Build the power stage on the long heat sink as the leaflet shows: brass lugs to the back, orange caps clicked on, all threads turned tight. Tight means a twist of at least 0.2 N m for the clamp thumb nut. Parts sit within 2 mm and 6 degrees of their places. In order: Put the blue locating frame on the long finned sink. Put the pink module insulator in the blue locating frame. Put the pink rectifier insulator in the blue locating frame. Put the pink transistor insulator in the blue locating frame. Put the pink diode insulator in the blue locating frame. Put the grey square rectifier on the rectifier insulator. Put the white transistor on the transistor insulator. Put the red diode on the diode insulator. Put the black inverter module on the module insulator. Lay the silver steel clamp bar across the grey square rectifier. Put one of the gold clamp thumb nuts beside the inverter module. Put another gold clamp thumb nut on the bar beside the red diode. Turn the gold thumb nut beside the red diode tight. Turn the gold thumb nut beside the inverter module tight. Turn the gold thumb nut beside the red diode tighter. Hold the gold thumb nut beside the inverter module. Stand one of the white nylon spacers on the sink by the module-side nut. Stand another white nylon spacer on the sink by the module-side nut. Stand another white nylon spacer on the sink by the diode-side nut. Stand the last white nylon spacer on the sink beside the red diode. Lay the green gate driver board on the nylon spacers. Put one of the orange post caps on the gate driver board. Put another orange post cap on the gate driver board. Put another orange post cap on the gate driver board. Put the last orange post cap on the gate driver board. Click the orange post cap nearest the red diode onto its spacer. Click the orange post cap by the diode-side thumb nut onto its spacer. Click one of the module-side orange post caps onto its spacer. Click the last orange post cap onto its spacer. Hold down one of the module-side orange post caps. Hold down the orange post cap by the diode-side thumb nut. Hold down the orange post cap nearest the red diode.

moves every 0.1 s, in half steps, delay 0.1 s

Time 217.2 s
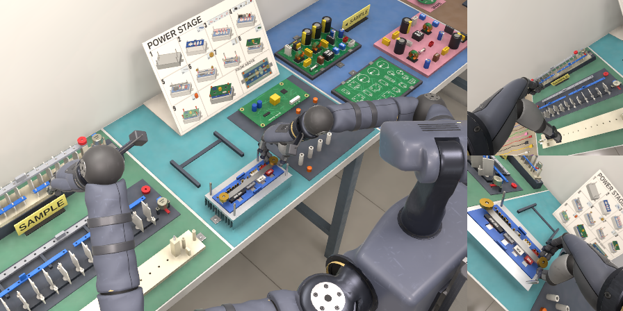C548 R529815527500600500415500552021t515528624i524565625m506564625r490540566l478539559e627777537 L427746439500600500578500437096t515512623i521394624m504394625r487393622l472396602e462745362

Rt500499500i500496500m500501500
Rt501506499i499498500m500496499
Rt502518494i499492497m500490496r500500498l501501498
R500502500500502500500t502520494i498491497m500490496r500500497
R500502500500520500500t502522492i499490496m500490495l501501497
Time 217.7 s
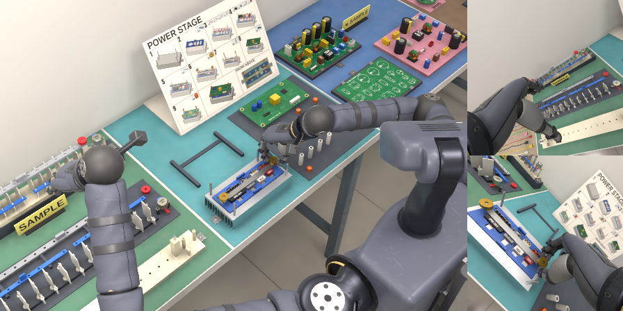C548 R529815527500600500415500552018t515530624i524563625m506563625r490540565l479539558e627777537 L427746439500600500578500437096t515512623i521394624m504394625r487393622l472396602e462745362

R500500498500540500500t503523492i498489496m499489496r500500497
R500500498502550500500r500500497l500500498
R500500500502550500500t505524491m499488495r500500497l500500498
R500500500500532500500t508527489i498488496m499486494r500500497l500500498
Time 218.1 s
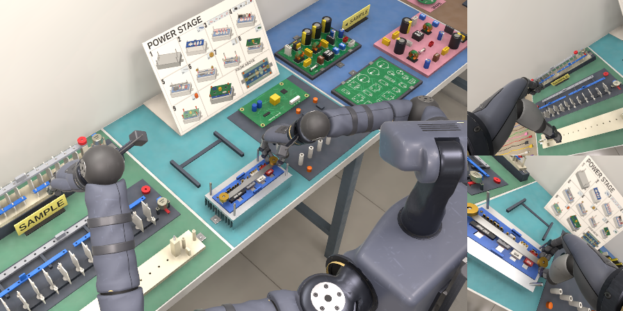C548 R529815527500600500433500574016t511531624i524562625m506563625r490540561l479540555e620780536 L427746439500600500578500437096t515512623i521394624m504394625r487393622l472396602e462745362

Rt510530487i498487495m499484492l500501498
Rt511531486i498486495m499483492r500501497l500501498
Ri497486495m500483492l500501498
R500500500500504500500l500501498
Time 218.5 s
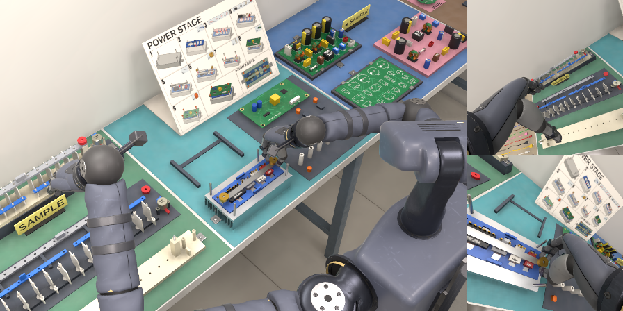C548 R529815527500600500440500580015t511532623i524562624m505563625r490540559l479541553e619780535 L427746439500600500578500437096t515512623i521394624m504394625r487393622l472396602e462745362

R500500500500514500500r500501499
R500500500500522500500
R500500500500528500500
R498500500500528498500t511531486i497485494r499501499e472500496
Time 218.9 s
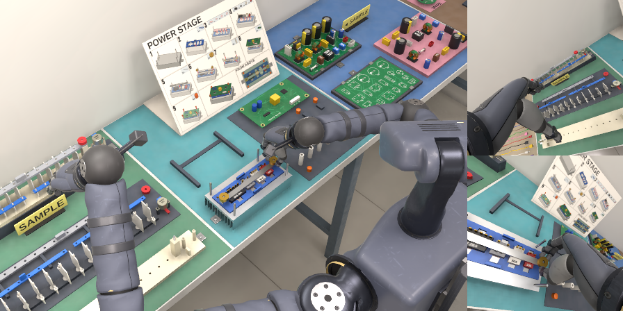C548 R529815527500600500449500586016t511532623i524562625m506563625r490542557l478542551e615781535 L427746439500600500578500437096t515512623i521394624m504394625r487393622l472396602e462745362

R498500500500528498500
R500500500500526500500
R500500500500522500500
R500500500500520500500t512531486i498484494r500501499
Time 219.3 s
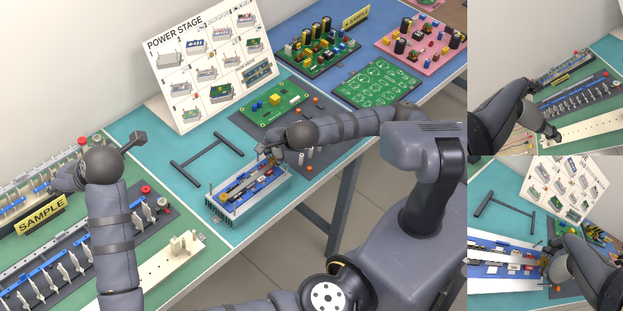C548 R529815527500600500466500594016t511532623i523563625m506563625r490542556l478542551e611782534 L427746439500600500578500437096t515512623i521394624m504394625r487393622l472396602e462745361

hold
hold
hold
Rt507517495i498492498m500491497
Rt499500500i499500500m500499500
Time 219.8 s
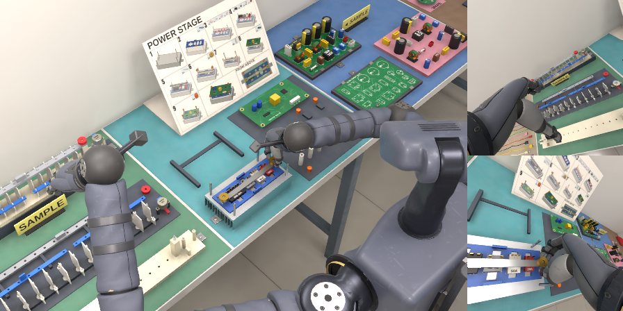C548 R529815527500600500472500596016t512532623i525562625m506563625r490543556l478542551e609782533 L427746439500600500578500437096t515512623i521394624m504394625r487393622l472396602e462745362

Rt500499500i500501500m500501500
Rt500498500i500503500m500503500
R500500500t501497500i500504500m500504500
Rt501497500
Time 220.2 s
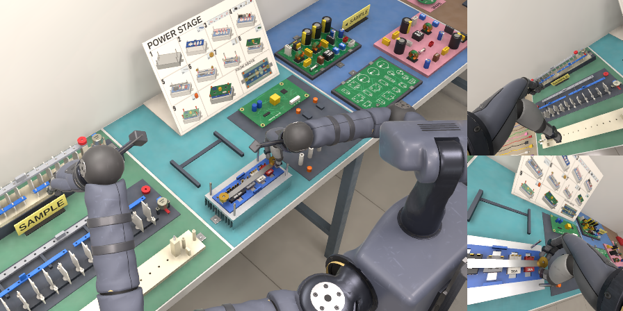C548 R529815527500600500472500596022t511529624i525566625m506566625r490543556l478542551e609782533 L427746439500600500578500437096t515512623i521394624m504394625r487393622l472396602e462745361

Ri500501500
Rt501497500r500499502l500499501
R500500500500478500500t502498500i500501500r500498506l500499503
R500500500500438500500t503499501r500499505l500499503
R502500501500410500500r500499503l501498506e583478519
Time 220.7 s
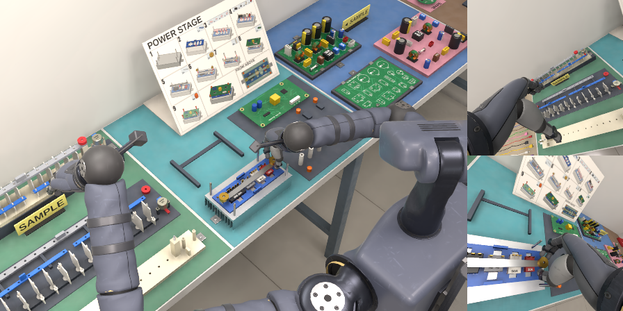C548 R528815527500600500461501592028t513525624i525567625m506568625r490541559l478541553e614781535 L427746439500600500578500437096t515512623i521394624m504394625r487393622l472396602e462745361

R504500501500400500500r500498504
R502498501500420502500i499501500l500500503
R500496500500458502500r500499503l500500502
hold
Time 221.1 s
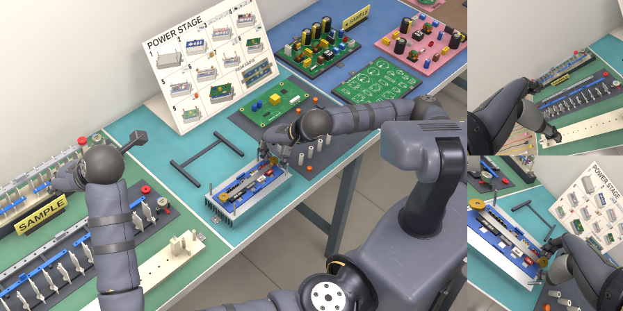C548 R529815527501600500418500557028t515525625i524568625m506568625r490539563l478539558e626778537 L428746440500600500578500437096t515512623i521394624m504394625r487393622l472396602e462745361

Rr500501501
Rr500501501
Rt500506500i500496500m500495500r500501501
hold
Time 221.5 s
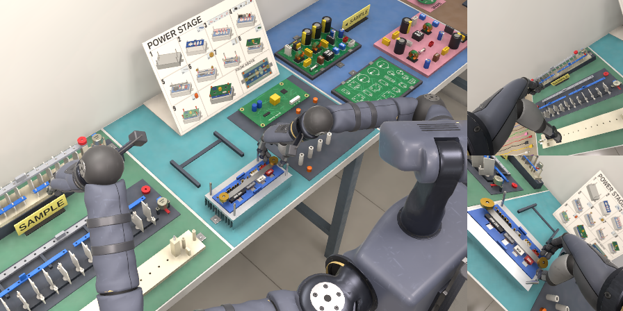C548 R529815527500600500415500552028t515525625i524569625m506568625r490540565l478539559e627777537 L427746439500600500578500437096t515512623i521394624m504394625r487393622l472396602e462745361

Rt500506500i500496500m500495500
Rt500500499i500496501m500499500
Ri500496500
Ri500495500
